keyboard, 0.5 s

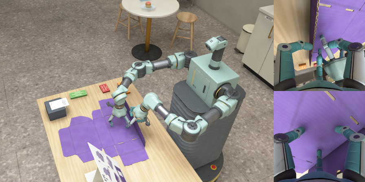R -59 1310 1152, 1 100 0, 90 -1 44, 94, tips 0 -52 146, 48 27 146, -51 29 146. L 29 1247 1115, -39 91 15, -50 -7 -87, 46, tips 0 33 133, 22 -15 132, -28 -17 133. Base. Camera 2127, 3 67 74, 100 -4 0

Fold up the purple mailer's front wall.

R> x6 index -4 0 1 middle 4 -2 -1 L> a13 f6 s27 e4 j5 z2 index 5 -1 2
